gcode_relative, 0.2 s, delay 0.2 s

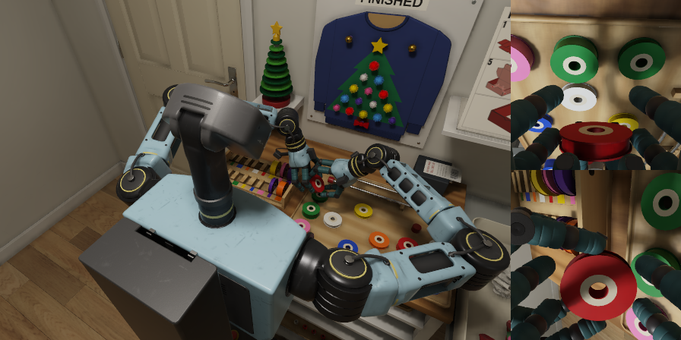R 469 -58 128, -2 71 -70, 1 -70 -71, 56, tips 19 -36 130, 19 36 131, -19 37 131, -19 -36 131. L 467 -31 119, 1 -40 -92, 100 3 0, 46, tips 19 31 131, 19 -31 131, -19 -35 131, -19 36 131. Base. Camera -216 -259 802, 63 40 -66, 51 -86 -4

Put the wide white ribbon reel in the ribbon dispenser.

T1 G91 G1 X0.2 Y-4.1 Z3.5 A0.0 B0.0 C0.0 S66.0
T1 M100 (thumb) -1.0 -1.7 0.4
T1 M100 (index) 0.0 0.9 0.0
T1 M100 (middle) 0.0 1.4 0.0
T1 M100 (ring) 0.0 -1.0 0.0
T2 G91 G1 X0.0 Y0.0 Z0.0 A0.0 B0.0 C0.0 S47.8
T2 M100 (middle) 0.0 1.2 -0.8
T2 M100 (ring) 0.0 -1.0 -0.8
